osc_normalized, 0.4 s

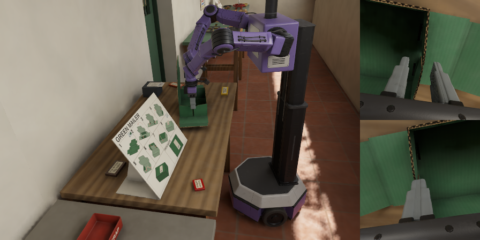R 480 -164 81, 0 0 -100, 2 100 0, 0. L 487 86 79, 0 0 -100, 5 100 0, 36. Base. Camera 516 1535 781, 3 -88 -48, -100 1 -8

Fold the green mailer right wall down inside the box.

[0.000, 0.000, 0.000, 0.000, 0.000, 0.000, 1.00, -0.002, -0.018, -0.181, 0.000, 0.000, 0.000, 0.23, 0.000, 0.000, 0.000]
